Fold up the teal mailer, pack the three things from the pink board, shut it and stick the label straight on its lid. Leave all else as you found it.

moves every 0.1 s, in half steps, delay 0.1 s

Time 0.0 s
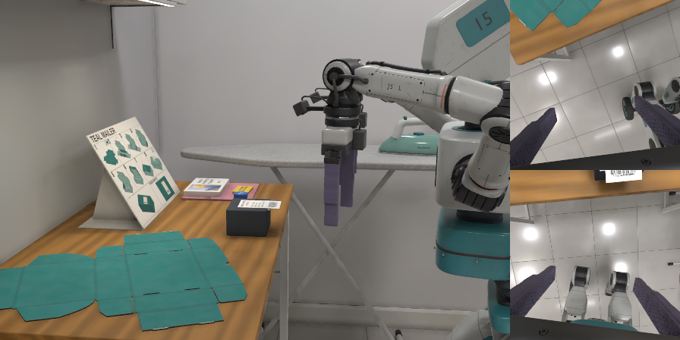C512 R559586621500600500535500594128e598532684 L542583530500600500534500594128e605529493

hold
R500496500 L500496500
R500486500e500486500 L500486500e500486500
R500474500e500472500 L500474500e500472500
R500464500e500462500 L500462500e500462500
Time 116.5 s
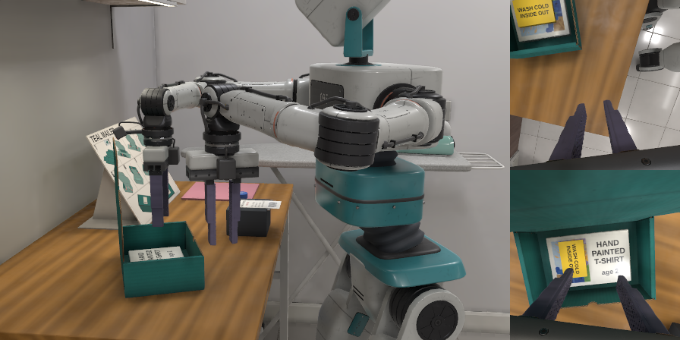C512 R447600579500600500505500600072e471533651 L485594521499600501597501526030e533534463

R481500622501550497500
R473500621501550497500
R473502621501550497500
R485502618502550499500
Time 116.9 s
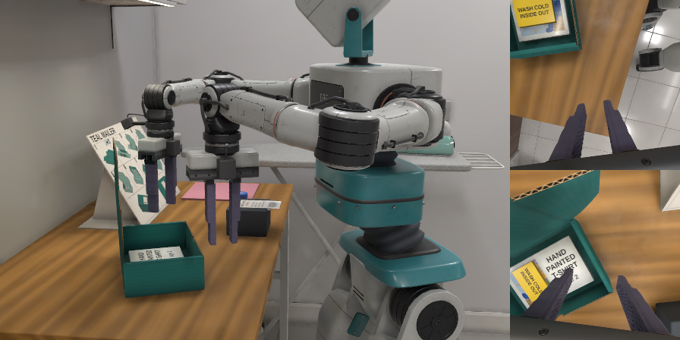C512 R443600605500600499541501591072e476534674 L485594521499600501597501526030e533534463

R506500615502550499500e548498581
R529500612502550499500e563492590
R550500609500550500500
R560502607500548500500
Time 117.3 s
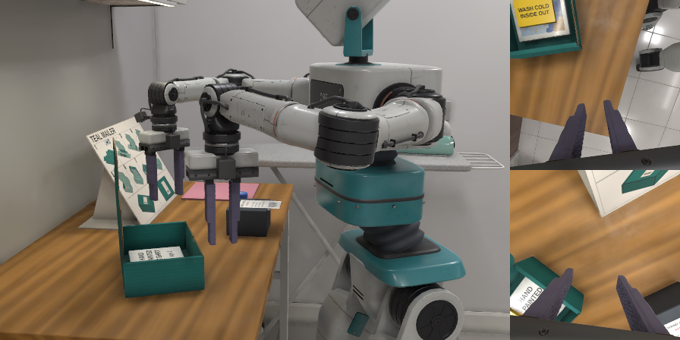C512 R444600631500600500573500569072e487534693 L485594521499600501597501526030e533534463

R562502608502548499500
R562502608501550497500
R562502608501550497500
R562500608502550499500
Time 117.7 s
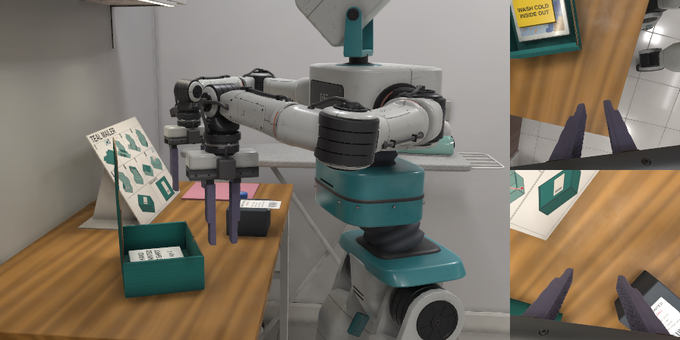C512 R457601654499600499593501537072e508535711 L485594521499600501597500526030e533534463

R562500608502550499500
R562502608499550498500
R564502607499548498500
R562502608502548499500e612508511 Le499500498
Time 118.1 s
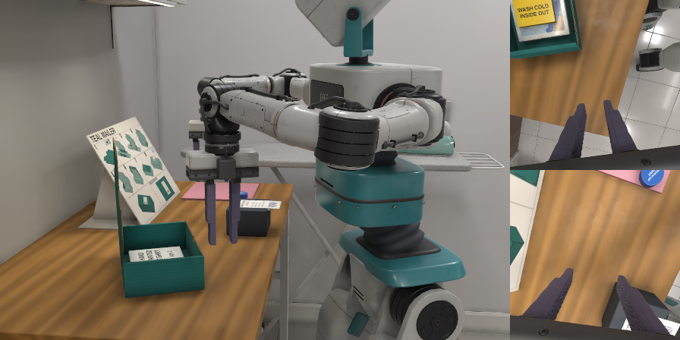C512 R471601678499600499600501500072e533535721 L485594521499600501597500526030e533534463

R562500608502550499500
R562500608501550497500
R560504607501550497500
R540516607502550499500e555504489
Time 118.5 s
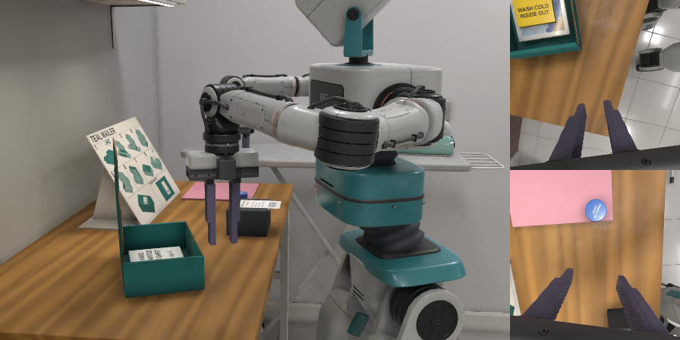C512 R484601702500600499593500463072e557536721 L485594521499600501597501526030e533534463

R519526604502548499500e531504494
R502532583502538499500e502502499
R493530559502528499500e492502502 L500500500
R490516531
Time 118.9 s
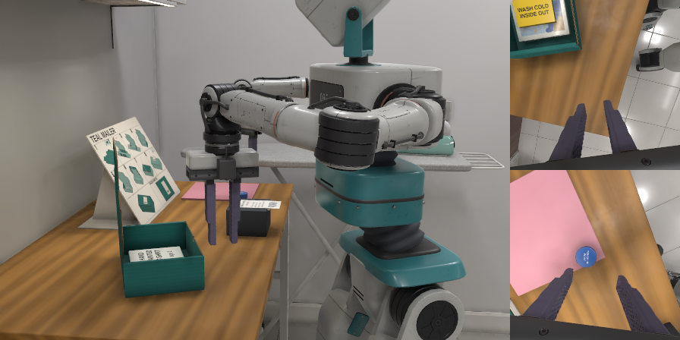C512 R490607724500600499573499432072e564537720 L485594521499600500597501526030e533534463

R496504511503504501500
R498500501
R499500498500500500500
hold
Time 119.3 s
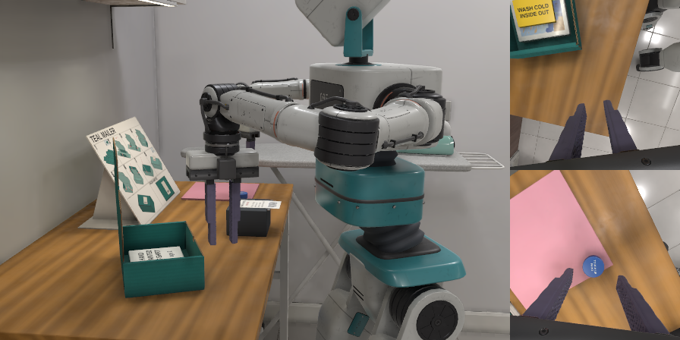C512 R489608727500600500570500429072e564537720 L485594521499600500597501526030e533534463

R500500500
R500504500
R500524500
R498548501
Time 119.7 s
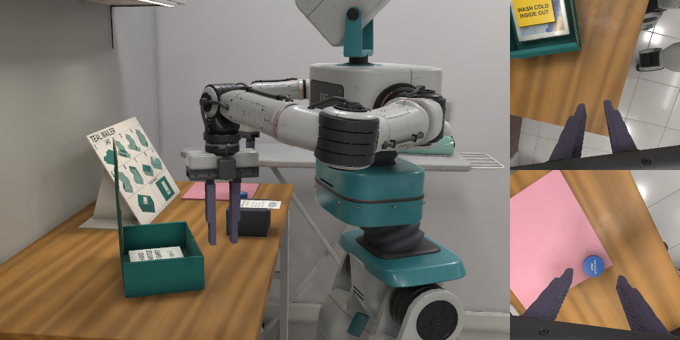C512 R489608727500600500570500429072e564537720 L485594521499600500597501526030e533534463

R498560501
R497560499
R497556499
R500550500e489510501
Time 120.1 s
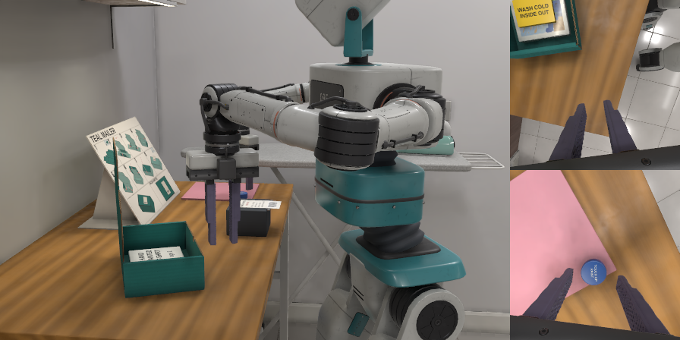C512 R488620727500600500570500429072e561537721 L485594521499600500597501526030e533534463

R501530502e500508500
hold
R500500500
R499500498500500500497
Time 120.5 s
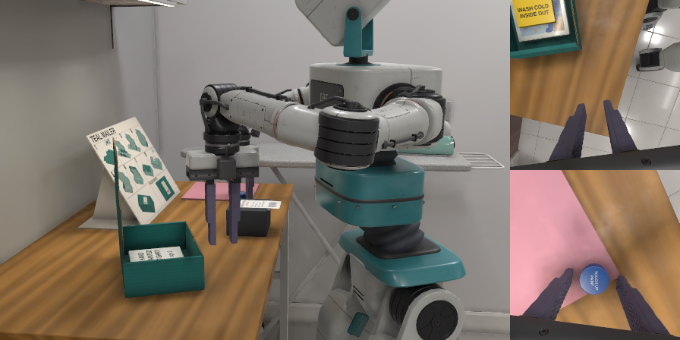C512 R488627727500600500570500429072e560538721 L485594521499600500597501526030e533534463

R500500500500500500496
hold
hold
R502500499500500500497
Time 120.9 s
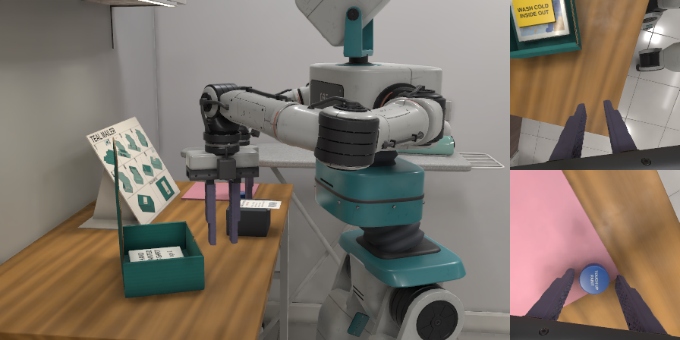C512 R488627727500600500570500429068e560538721 L485594521499600500597501526030e533534463

hold
R500500500500500500497
hold
R500500500500500500497
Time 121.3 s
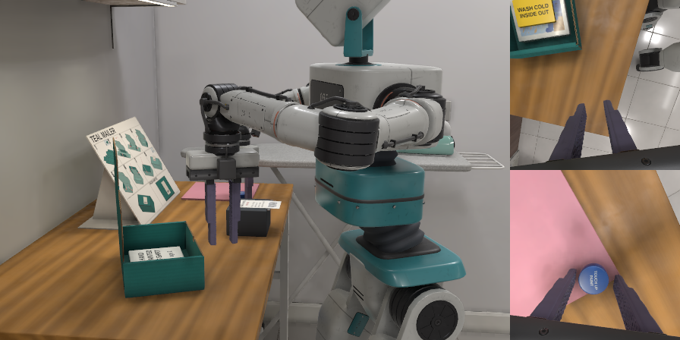C512 R489627727500600500570500429062e560538721 L485594521499600500597501526030e533534463

hold
R500500500500500500497
hold
R500500500500500500497
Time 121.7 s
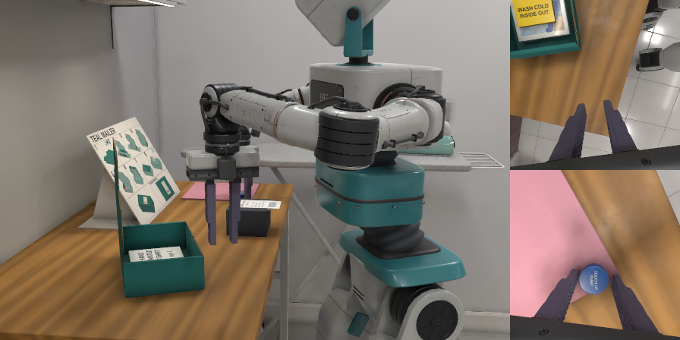C512 R488627727500600500570500429056e560538721 L485594521499600500597501526030e533534463

hold
R500500500500500500497
hold
R500500500500500500497
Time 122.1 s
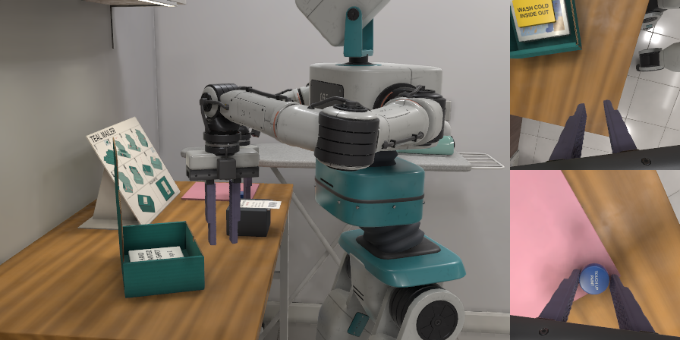C512 R488627727500600500570500429050e560538721 L485594521499600500597501526030e533534463

hold
R500500500500500500497
hold
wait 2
R500474500
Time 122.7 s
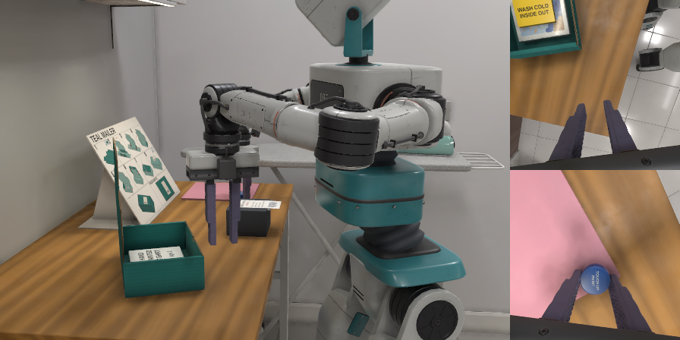C512 R488627727500600500570500429045e560538721 L485594521499600500597501526030e533534463

R500446496500498500500
R504420480500482500500
R508406461500464500500e522498496
R509414436500452500500e516500497
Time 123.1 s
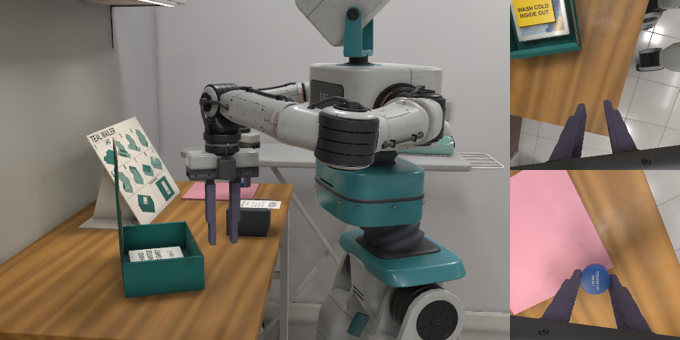C512 R489611723499600500579500439045e564537720 L485594521499600500597501526030e533534463

R503432414500446500500
R486460400499444498500
R470482390499444498500
R461496386499444498500e426502508
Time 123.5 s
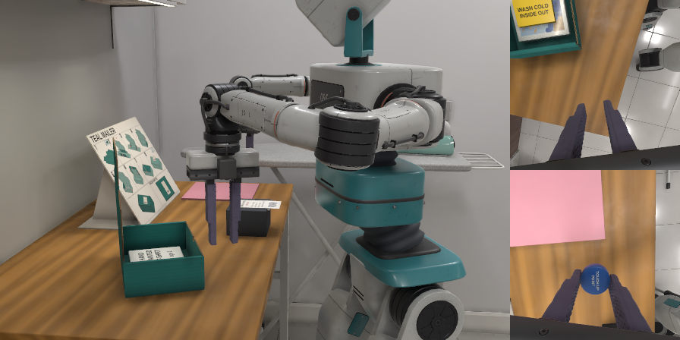C512 R488601705500600500596501471045e563536720 L485594521499600500597501526030e533534463

R458500385499444498500e410504507
R458500383498444501500e401500501
R458500383498444501500
R458500385498444501500
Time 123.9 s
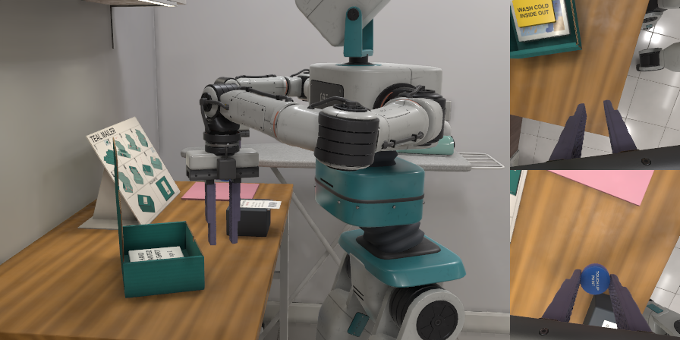C512 R479601680500600500599500513045e544536722 L485594521499600500597501526030e533534463

R458500385499444498500
R457500386500444500500
R457500386498446501500
R457500386498446501500e389494440
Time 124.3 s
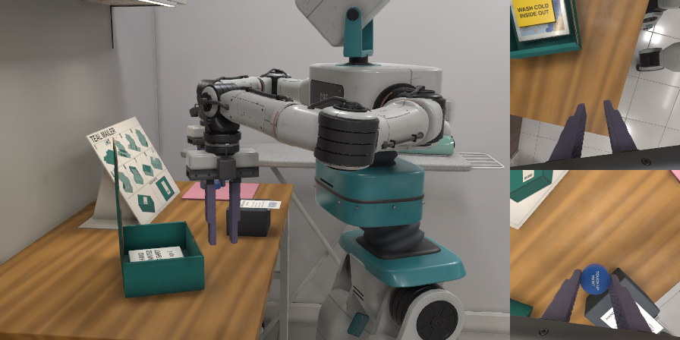C512 R470601655500600501585499553045e518535716 L485594521499600500597501526030e533534463

R453500387498444501500e395492428 Le501496502
R446500391498444501500e401496418
R439500396498446501500e411500411
R430502400498446501500e424496410
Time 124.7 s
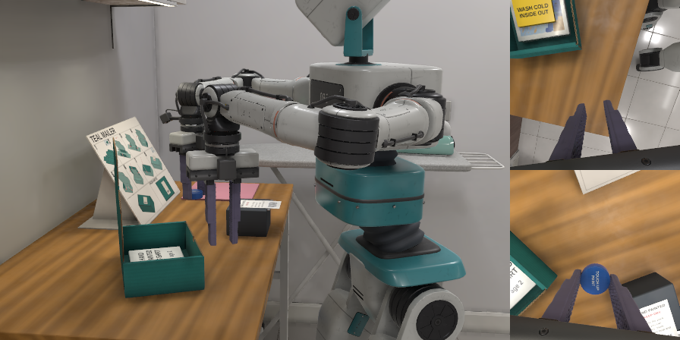C512 R459601630501600501556499583045e494534700 L485594521499600500597501526030e533534463

R427504402498444501500
R434504398499446503500
R448504396499450503500
R469506388499470503500
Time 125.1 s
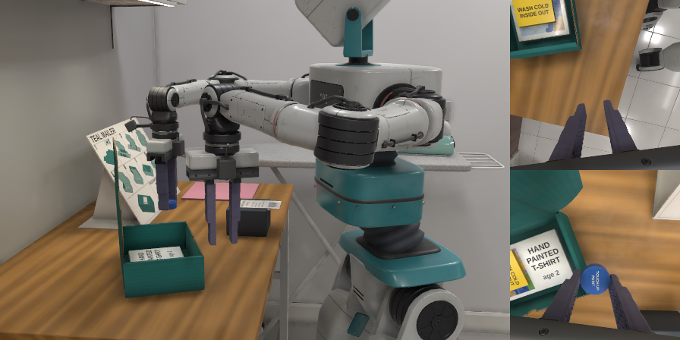C512 R445602608501600501518499598045e478534678 L485594521499600500597501526030e533534463

R486508387
R497508406
R500506434498500501500e489500443
R499502465e496496473
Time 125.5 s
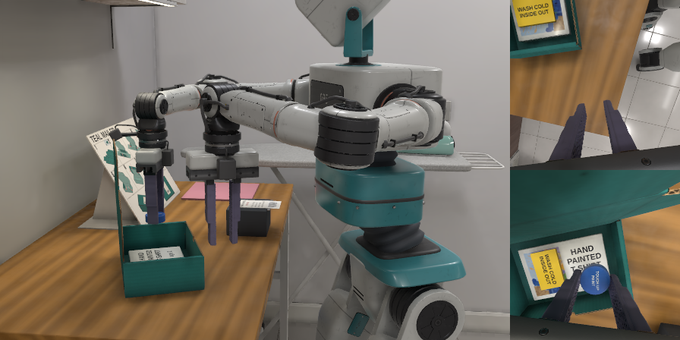C512 R442604587500600501509499600045e472536657 L485594521499600500597501526030e533534463

R499500489
hold
hold
R499520498
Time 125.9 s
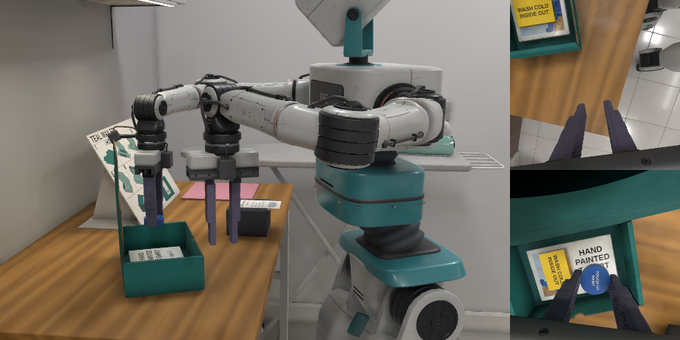C512 R442604584500600500509500600045e471535653 L485594521499600500597501526030e533534463

R498538496
R499546498
R497546499
R497546499
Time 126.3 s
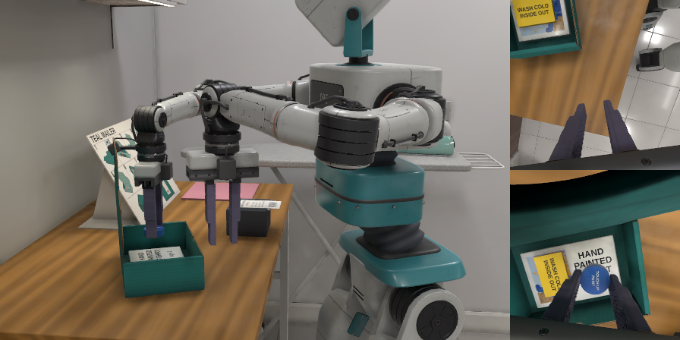C512 R442612584500600500509500600045e471539652 L485594521499600500597501526030e533534463

R497544499
R497540499
R498532501500500500516
R498518501
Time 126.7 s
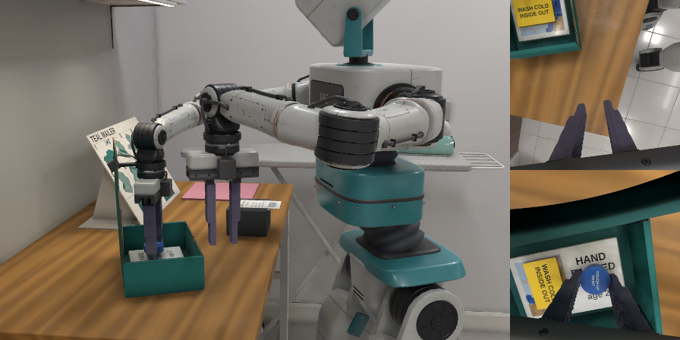C512 R441621583501600500509500600045e471544651 L485594521499600500597501526030e534534463

hold
hold
hold
hold
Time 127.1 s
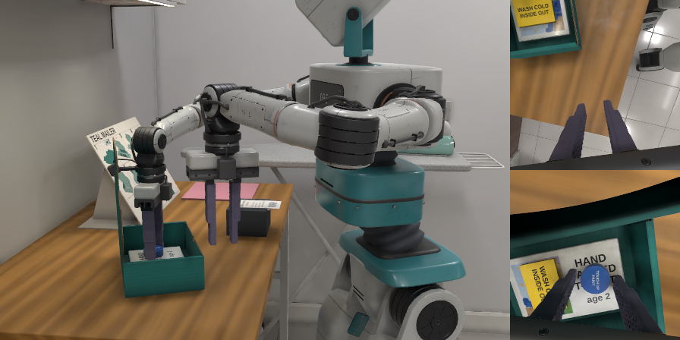C512 R441623583500600500509500600061e471545651 L485594521499600500597501526030e534534463

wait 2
E508500
E532500
E564500
E592500
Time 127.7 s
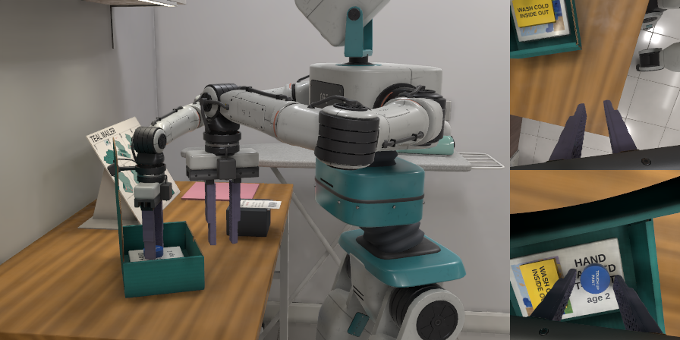C512 R441623583500600500509500600061e471545651 L485594521499600500597501526030e533534463

E604500
E596500
E569500
hold
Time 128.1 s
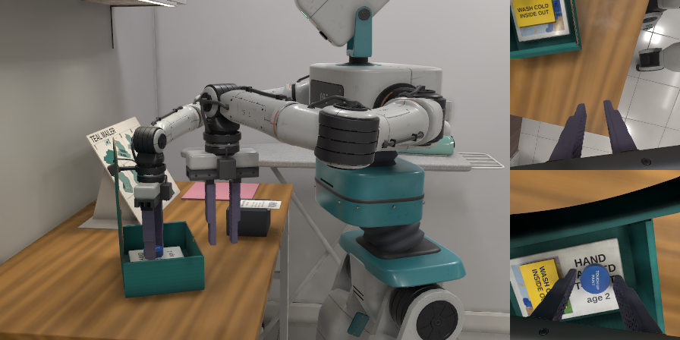C512 R441623583500600500509500600061e471545651 L485594521499600500597501526030e533534463

hold
hold
hold
hold
hold
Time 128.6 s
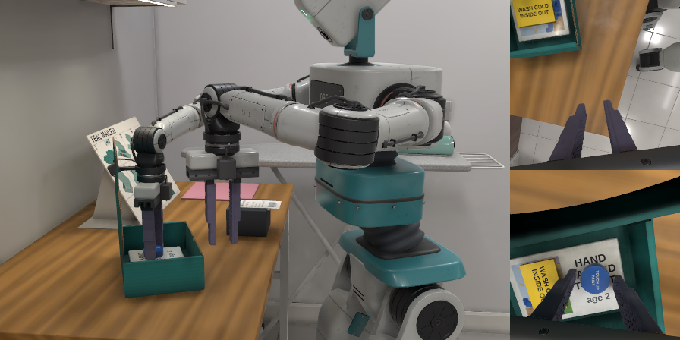C512 R441623583500600500509500600061e471545651 L485594521499600500597501526030e533534463

R500496500 L498498500
R504476501e499482506 L488492502
R506450503e498466512 L473482506
R507420509500490502500 L457472508
R508400517500474500500 L444464511
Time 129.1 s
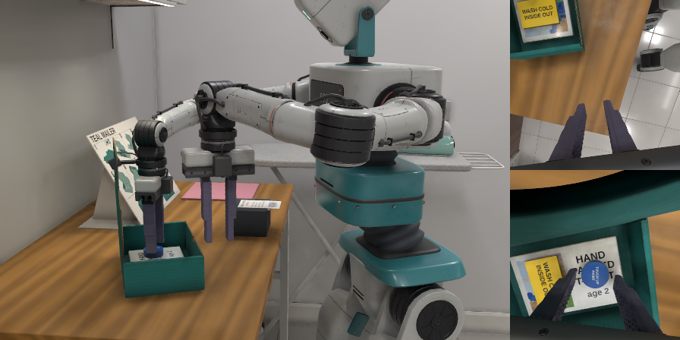C512 R442617584500600500509500600061e471541652 L482592521499600500597501526030e531533464

R503396535500448500500 L440460512
R499406554502424500469 L440460512
R493412570502416500500 L440460512498500502500
R488414575502414498500e519462557 L438460512
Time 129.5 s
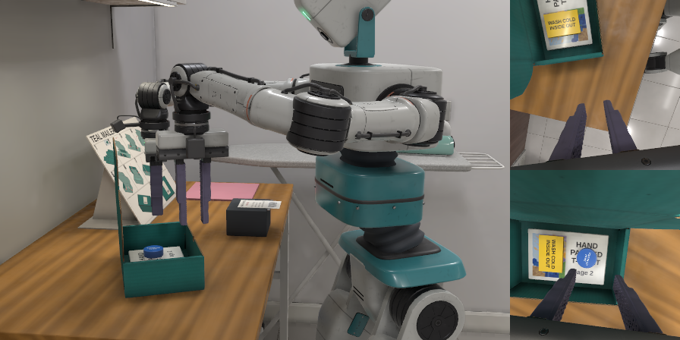C512 R442596591499600500472500596061e472532660 L470584524500600501597500526030e523529472

R486416577502414498500e519462551 L438460512
R482420572502414500500e518468543 L438462512
R467436554502414500500e510478517 L438464508
R445452531502414500500e499486490 L437470504
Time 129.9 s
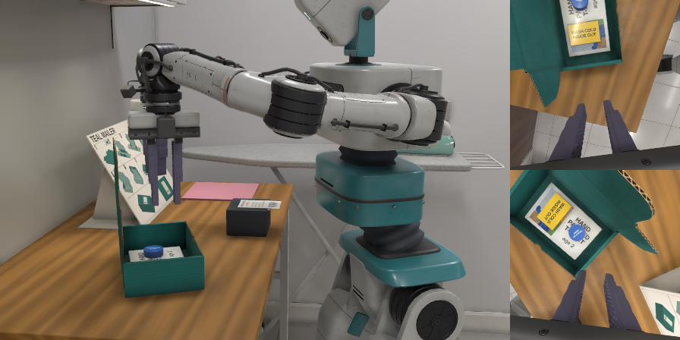C512 R439577607499600500420499560030e476524672 L456575526500600500597500526030e515524482

R419474503502412500500e486488452 L432480495499500504500
R401490483502414502500e478488420 L433492489
R412500478502430502500 L445498487
R436502483502450502500 L459498488
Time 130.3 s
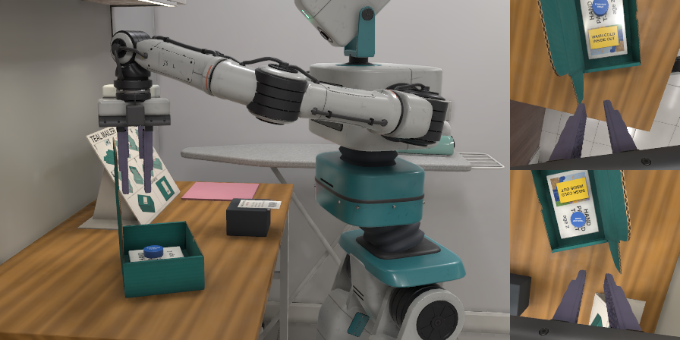C512 R421570609500600499400500493030e473521658 L441571526499600500597501526030e507521496

R467502492502474502500 L479498493
R488502496
hold
R498502498500500502500
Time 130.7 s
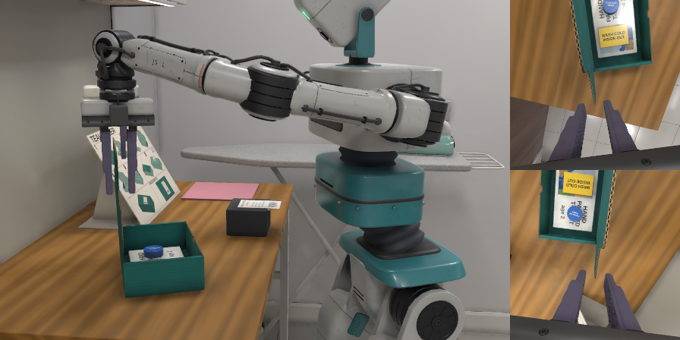C512 R415570607500600500403500477030e472521653 L437570524498600500597502526030e506521499

R500506500 L498506500
R502530500500504500500 L498530500500504500500
R504554501500508500470 L500554500500506498470
R504560501500508498500 L500560498500504498500
